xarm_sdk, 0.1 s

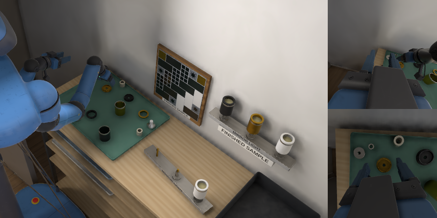R 670 120 67, 42 11 -90, 25 -97 0, 78. L 518 272 233, 94 12 -32, 13 -99 0, 42. Base. Camera -368 -1125 1573, 54 42 -73, 68 -73 8
right.set_servo_cartesian([669.8, 119.8, 66.9, -180.0, -26.0, 14.2])
right.set_gripper_position(705)
left.set_servo_cartesian([517.8, 272.3, 232.7, 179.4, -71.5, 7.8])
left.set_gripper_position(376)
base.move(0.0, 0.0, 0.0)

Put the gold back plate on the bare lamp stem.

right.set_servo_cartesian([670.7, 118.6, 43.5, -180.0, -26.0, 14.2])
left.set_servo_cartesian([517.9, 272.0, 232.7, 179.4, -71.5, 7.7])
base.move(0.0, 0.1, 0.0)
